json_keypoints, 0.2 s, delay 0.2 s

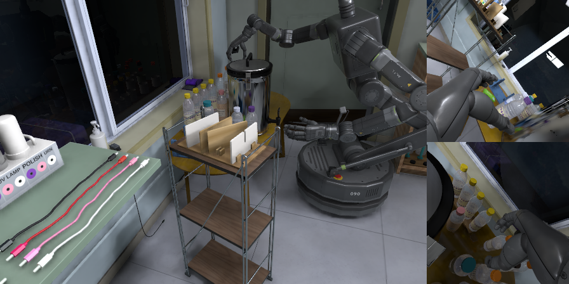R 629 -225 788, -1 0 -100, 99 11 -1, 59, tips 15 9 124, 24 81 126, 6 84 125, -10 40 66, -21 39 60. L 349 315 641, 75 -66 0, -66 -75 0, 96, tips 15 9 124, 21 -104 125, 4 -104 125, -12 -104 122, -28 -102 104. Base. Camera 531 1556 1278, 13 -85 -51, -99 -12 -6
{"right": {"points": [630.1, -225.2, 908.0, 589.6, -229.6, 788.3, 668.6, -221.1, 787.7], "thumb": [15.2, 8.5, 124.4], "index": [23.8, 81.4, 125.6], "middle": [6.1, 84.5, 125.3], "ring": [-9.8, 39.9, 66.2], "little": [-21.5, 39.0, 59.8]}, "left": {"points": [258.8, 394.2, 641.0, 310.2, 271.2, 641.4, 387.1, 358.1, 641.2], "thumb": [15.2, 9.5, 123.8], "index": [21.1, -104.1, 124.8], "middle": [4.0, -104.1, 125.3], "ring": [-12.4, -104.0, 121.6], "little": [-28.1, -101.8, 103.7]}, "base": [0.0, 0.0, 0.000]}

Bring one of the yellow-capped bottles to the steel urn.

{"right": {"points": [718.7, -207.0, 860.1, 686.9, -210.6, 740.1, 750.4, -203.8, 740.1], "thumb": [15.2, 17.6, 124.4], "index": [23.8, 75.5, 125.6], "middle": [6.0, 76.3, 125.4], "ring": [-9.8, 40.2, 66.2], "little": [-21.3, 39.0, 59.8]}, "left": {"points": [217.5, 327.6, 569.3, 268.9, 204.7, 569.5, 345.8, 291.5, 569.3], "thumb": [15.2, 9.6, 124.1], "index": [21.1, -103.2, 125.2], "middle": [4.0, -104.2, 125.3], "ring": [-12.5, -103.9, 121.5], "little": [-28.1, -103.1, 103.5]}}
